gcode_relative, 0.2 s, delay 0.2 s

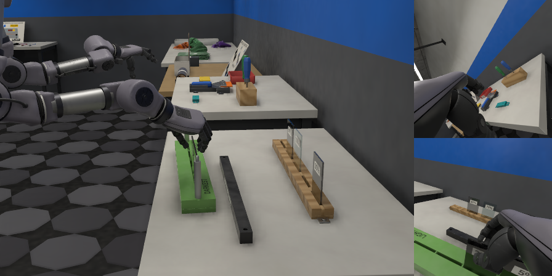R 432 -311 124, 34 33 -88, 89 -42 18, 21, tips 15 27 124, 22 65 126, 5 63 125, -12 60 121, -31 63 109. L 599 334 227, 55 25 -80, -80 -11 -59, 96, tips 15 12 123, 26 -105 124, 5 -106 125, -16 -106 122, -40 -102 103. Base. Camera -157 -1314 472, 51 81 -28, 84 -54 -2

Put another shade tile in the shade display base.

T1 G91 G1 X16.7 Y-26.0 Z13.3 A-0.3 B-0.4 C-1.2 S23.8
